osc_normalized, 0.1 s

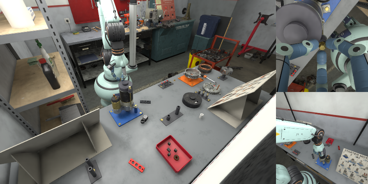R 243 -58 256, 0 0 -100, -100 -9 0, 15, tips 0 -15 145, 13 8 147, -14 7 146. Base. Camera 802 -302 658, -64 41 -65, 55 84 -1

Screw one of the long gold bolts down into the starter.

[-0.001, 0.000, 0.002, -0.007, 0.002, 0.343, 0.77, 0.000, 0.000, 0.000, 0.006, 0.003, 0.000, -0.006, 0.000, 0.001, 0.000, 0.000, 0.000]
